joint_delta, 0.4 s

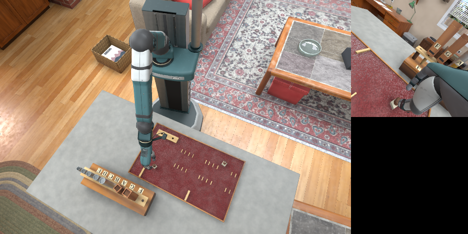R joints -7 38 109 -5 15, 636 95 86, 1 15 -99, 100 -8 -1, 14, tips 15 26 125, 15 68 126, 6 43 74. Torso joints 700. Base. Camera 861 331 1154, -42 -15 -89, -24 97 -5

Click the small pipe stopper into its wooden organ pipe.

R500529501466509499t500501500i500499500m500500500 B500500500
